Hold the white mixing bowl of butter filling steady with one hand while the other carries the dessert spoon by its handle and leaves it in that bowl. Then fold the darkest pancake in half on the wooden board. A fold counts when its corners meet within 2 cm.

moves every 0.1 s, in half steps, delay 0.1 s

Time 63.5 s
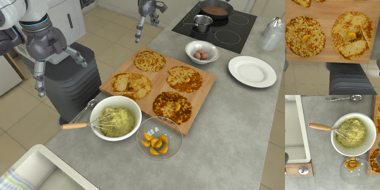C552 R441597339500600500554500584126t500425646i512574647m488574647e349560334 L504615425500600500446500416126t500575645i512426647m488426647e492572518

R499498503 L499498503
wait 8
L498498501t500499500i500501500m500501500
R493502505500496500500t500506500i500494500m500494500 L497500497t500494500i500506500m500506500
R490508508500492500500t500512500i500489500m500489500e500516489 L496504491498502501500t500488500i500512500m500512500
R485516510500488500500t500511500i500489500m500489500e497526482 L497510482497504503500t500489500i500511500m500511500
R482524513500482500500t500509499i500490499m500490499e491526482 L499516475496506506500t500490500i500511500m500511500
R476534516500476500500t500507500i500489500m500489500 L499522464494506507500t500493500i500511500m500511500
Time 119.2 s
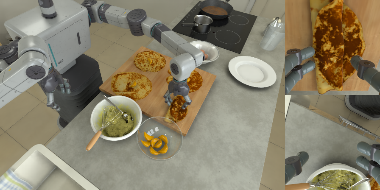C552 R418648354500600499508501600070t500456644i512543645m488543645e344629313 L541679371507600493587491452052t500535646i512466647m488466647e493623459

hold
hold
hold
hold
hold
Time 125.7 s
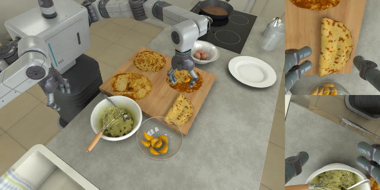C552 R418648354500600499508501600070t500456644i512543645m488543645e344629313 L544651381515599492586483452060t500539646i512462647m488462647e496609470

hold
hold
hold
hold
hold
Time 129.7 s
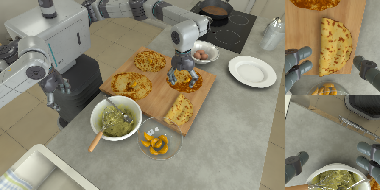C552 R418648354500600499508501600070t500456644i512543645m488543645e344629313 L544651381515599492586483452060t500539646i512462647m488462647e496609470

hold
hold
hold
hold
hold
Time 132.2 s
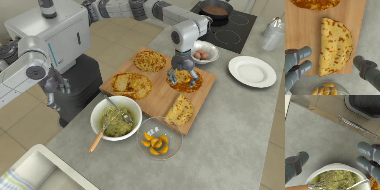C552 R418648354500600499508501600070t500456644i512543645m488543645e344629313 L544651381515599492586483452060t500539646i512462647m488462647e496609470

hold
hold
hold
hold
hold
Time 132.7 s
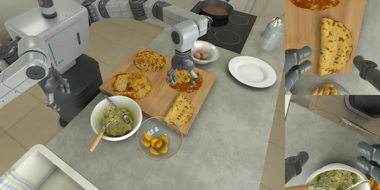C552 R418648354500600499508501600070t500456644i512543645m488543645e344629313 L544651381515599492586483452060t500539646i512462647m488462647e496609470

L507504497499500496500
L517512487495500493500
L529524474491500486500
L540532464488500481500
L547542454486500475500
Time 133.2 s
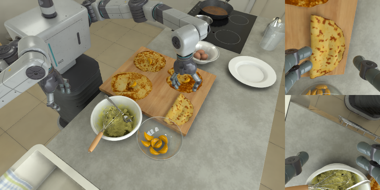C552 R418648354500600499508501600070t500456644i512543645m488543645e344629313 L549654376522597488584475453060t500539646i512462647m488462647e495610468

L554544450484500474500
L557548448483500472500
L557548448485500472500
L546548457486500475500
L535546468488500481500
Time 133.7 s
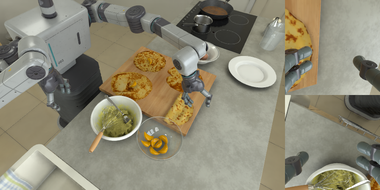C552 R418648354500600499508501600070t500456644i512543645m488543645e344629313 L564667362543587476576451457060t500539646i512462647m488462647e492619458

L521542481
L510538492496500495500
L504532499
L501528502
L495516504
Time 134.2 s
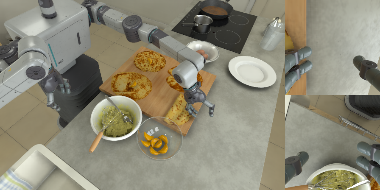C552 R418648354500600499508501600070t500456644i512543645m488543645e344629313 L569678357548583473573444460060t500539646i512462647m488462647e487627451

L492506507
L490498512
L483498513
L482496515
L482496513i500498500m500499500
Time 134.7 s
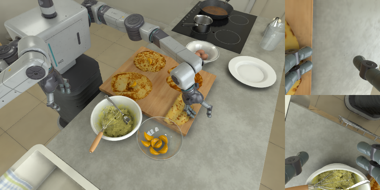C552 R418648355500600499508501600070t500456644i512543645m488543645e344629313 L567680357549583473572444460059t500539646i512463647m488463647e490627454

L482498513
L482498513i500499500
L485496512
L488496509i500498500
hold
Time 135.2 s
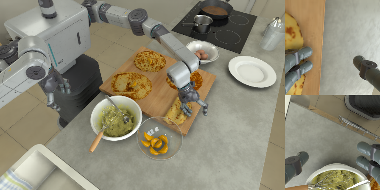C552 R418648354500600499508501600070t500456644i512543645m488543645e344629313 L563680360549583473572444460059t500539646i512463647m488463647e494624461

L496496506i500499500
L498486505
L500470504501500502500
L500450506501500504500
L494436513505502507500
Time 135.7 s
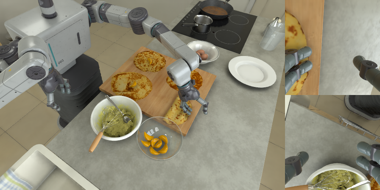C552 R418648354500600499508501600070t500456644i512543645m488543645e344629313 L563676360548584473573445460060t500539646i512462647m488462647e494623462

L479430534507500512500
L459430550510500520500
L451432562513500523500
L447436563514500527500
L451444557514500525500
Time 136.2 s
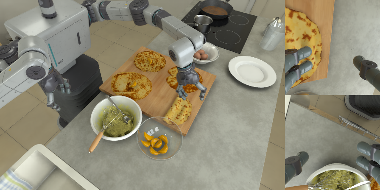C552 R418648355500600499508501600070t500456644i512543645m488543645e344629313 L555659370535592480580460455060t500539646i512462647m488462647e496614467

L458452548512500521500e497474510
L469464536510500515500
L478474527506500511500
L489486515
hold
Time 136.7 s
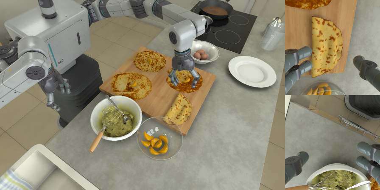C552 R418648354500600499508501600070t500456644i512543645m488543645e344629313 L546650380522597488584475452060t500539646i512462647m488462647e497607473

hold
hold
hold
L498498505
hold
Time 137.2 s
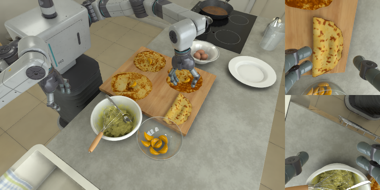C552 R418648354500600499508501600070t500456644i512543645m488543645e344629313 L546650380521597488585476452060t500539646i512462647m488462647e497607473

hold
hold
hold
hold
hold
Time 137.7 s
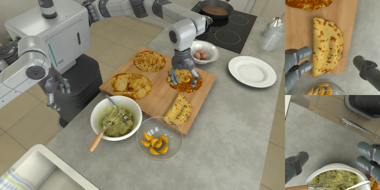C552 R418648354500600499508501600070t500456644i512543645m488543645e344629313 L546650380521597488585476453060t500539646i512462647m488462647e497607473

hold
hold
hold
hold
hold
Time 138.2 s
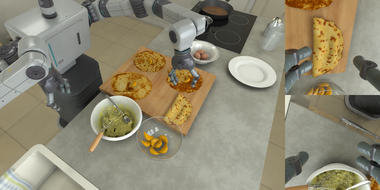C552 R418648354500600499508501600070t500456644i512543645m488543645e344629313 L546650380521597488585476453060t500539646i512462647m488462647e497607473

hold
hold
hold
hold
hold
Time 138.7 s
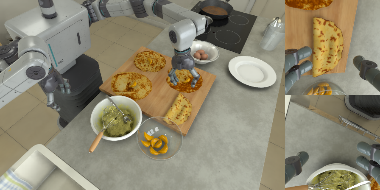C552 R418648354500600499508501600070t500456644i512543645m488543645e344629313 L546650380521597488585476453060t500539646i512462647m488462647e497607473

hold
hold
hold
hold
hold
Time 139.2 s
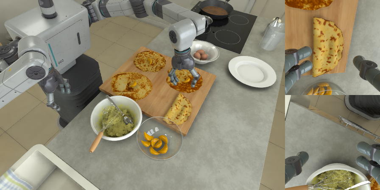C552 R418648354500600499508501600070t500456644i512543645m488543645e344629313 L546650380521597488585476453060t500539646i512462647m488462647e497607473

hold
hold
hold
hold
hold
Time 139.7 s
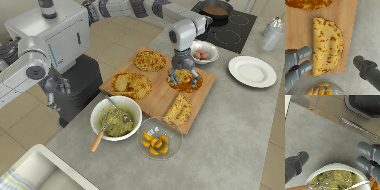C552 R418648354500600499508501600070t500456644i512543645m488543645e344629313 L546650380521597488585476453060t500539646i512462647m488462647e497607473

hold
hold
hold
hold
hold
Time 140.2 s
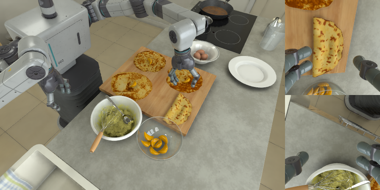C552 R418648354500600499508501600070t500456644i512543645m488543645e344629313 L546650380521597488585476453060t500539646i512462647m488462647e497607473

hold
hold
hold
hold
hold
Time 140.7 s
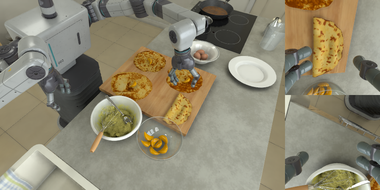C552 R418648354500600499508501600070t500456644i512543645m488543645e344629313 L546650380521597488585476453060t500539646i512462647m488462647e497607473

hold
hold
hold
hold
hold
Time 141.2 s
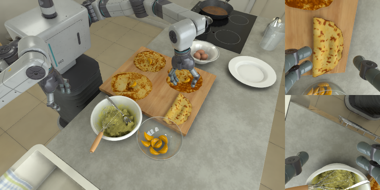C552 R418648354500600499508501600070t500456644i512543645m488543645e344629313 L546650380521597488585476453060t500539646i512462647m488462647e497607473

hold
hold
L499498503
L505504496499500498500
L513512489498500494500
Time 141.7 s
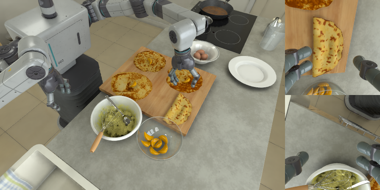C552 R418648354500600499508501600070t500456644i512543645m488543645e344629313 L546650380521597488585475453060t500539646i512462647m488462647e497607473

L524526478495500491500
L533536468493500488500
L540548459492500484500
L546550452488500481500
L547552450488500481500
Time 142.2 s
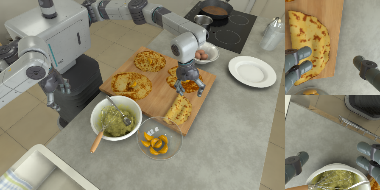C552 R418648354500600499508501600070t500456644i512543645m488543645e344629313 L554659371531594483582465454060t500539646i512462647m488462647e495612466

L548552452488500481500
L537552462490500485500
L527550475493500488500
L515542488
L505534496
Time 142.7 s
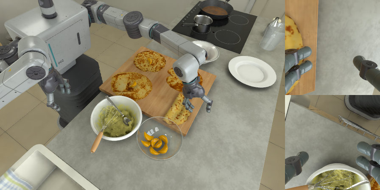C552 R418648354500600499508501600070t500456644i512543645m488543645e344629313 L565673359542587477576452457060t500539646i512462647m488462647e489623453

L501530502
L499526503
L496518506
L490504508
L488498513499500498500
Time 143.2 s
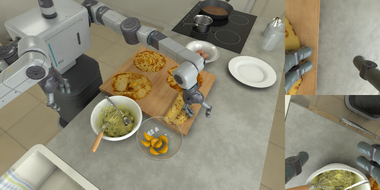C552 R418648354500600499508501600070t500456644i512543645m488543645e344629313 L566680358543587476576451457059t500539646i512463647m488463647e485629449

L486498514
L484498515
L482496513m500498500
L482496513i500498500
L485494512
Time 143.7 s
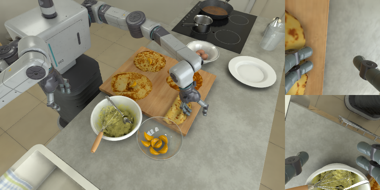C552 R418648354500600499508501600070t500456644i512543645m488543645e344629313 L563680360544587476576450457059t500539646i512463647m488463647e492625457

L487494511m500498500
L491496510m500499500
L494496507
hold
hold
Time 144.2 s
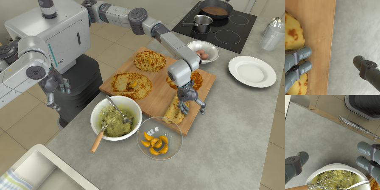C552 R418648355500600499508501600070t500456644i512543645m488543645e344629313 L561680362543587476576450457060t500539646i512462647m488462646e494623461

hold
hold
hold
hold
hold
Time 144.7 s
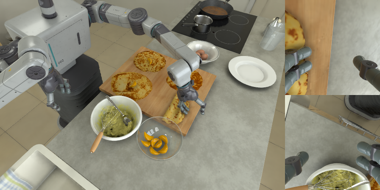C552 R418648354500600499508501600070t500456644i512543645m488543645e344629313 L561680362543587476576450457060t500539646i512462647m488462646e494623461

L499484503
L500466504501500502500
L494444511501500504500
L484432521503500507500
L466428541507500512500
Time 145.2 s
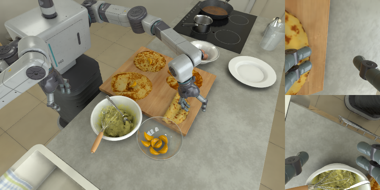C552 R418648354500600499508501600070t500456644i512543645m488543645e344629313 L560672362542588477577452457060t500539646i512462647m488462646e494621461

L450428560508500516500
L442430567510500520500
L440432568510500520500
L444438562511500517500
L452448553510500515500
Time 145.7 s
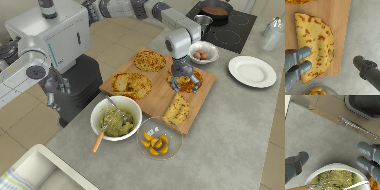C552 R418648355500600499508501600070t500456644i512543645m488543645e344629313 L547655377529594484582467454060t500539646i512462647m488462646e498609474

L464460540508500514500
L476472528
L487486516502500506500
hold
hold
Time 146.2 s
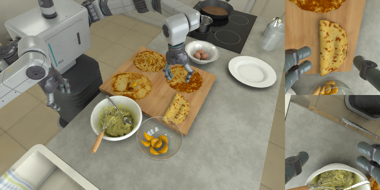C552 R418648354500600499508501600070t500456644i512543645m488543645e344629313 L540647385521597488585476452060t500539646i512462647m488462646e499604481

hold
hold
hold
hold
hold
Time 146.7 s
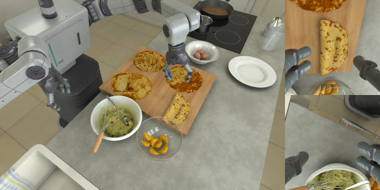C552 R418648354500600499508501600070t500456644i512543645m488543645e344629313 L540647384520597488585476452060t500539646i512462647m488462646e499604480

hold
hold
hold
hold
hold
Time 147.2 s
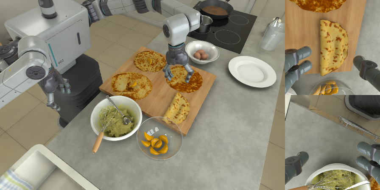C552 R418648354500600499508501600070t500456644i512543645m488543645e344629313 L540647384520597488585477452060t500539646i512462647m488462646e499604480

hold
hold
hold
hold
hold
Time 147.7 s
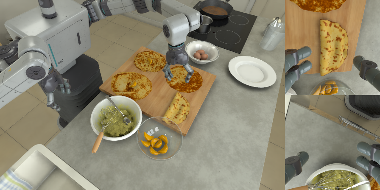C552 R418648354500600499508501600070t500456644i512543645m488543645e344629313 L540647384520597488585476452060t500539646i512462647m488462646e499604480

hold
hold
hold
hold
hold
